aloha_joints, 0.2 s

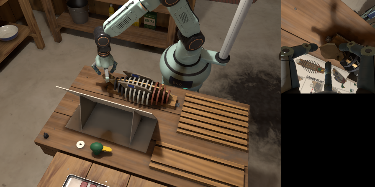R joints 53 20 102 11 51 -150, 282 -385 958, 2 -1 -100, 0 100 -1, 58, tips 0 -36 139, 32 19 139, -32 19 139. Torso joints 230. Base. Camera 1077 29 1882, -61 -17 -77, -29 96 2
[0.931, 0.347, 1.787, 0.186, 0.890, -2.611, 0.41, 0.000, -0.036, 0.139, 0.032, 0.019, 0.139, -0.032, 0.019, 0.139, 0.230, 0.000, 0.000, 0.000]

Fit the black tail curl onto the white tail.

[0.942, 0.298, 1.738, 0.174, 0.989, -2.601, 0.41, 0.000, -0.038, 0.139, 0.032, 0.019, 0.139, -0.032, 0.019, 0.139, 0.230, 0.000, 0.000, 0.000]
